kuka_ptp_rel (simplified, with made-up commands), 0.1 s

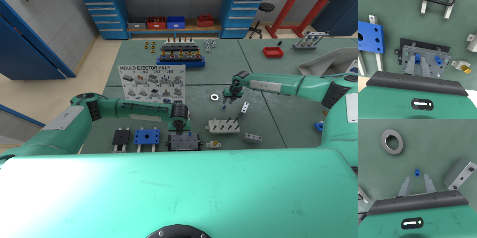R joints 77 48 -109 82 -95 61 -143, 617 -354 76, 0 1 -100, 0 -100 -1, 36. L joints 60 18 -96 113 58 -88 96, 383 -12 111, 0 0 -100, -1 -100 0, 15. Torso joints 827. Base. Head -2 61. Camera 122 -4 749, 48 -1 -88, -3 -100 0

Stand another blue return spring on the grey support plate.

R: PTP_REL {A1 -0.19, A2 -0.07, A3 0.03, A4 -0.26, A5 0.21, A6 -0.10, A7 -0.26}
L: GRIP(8.5)
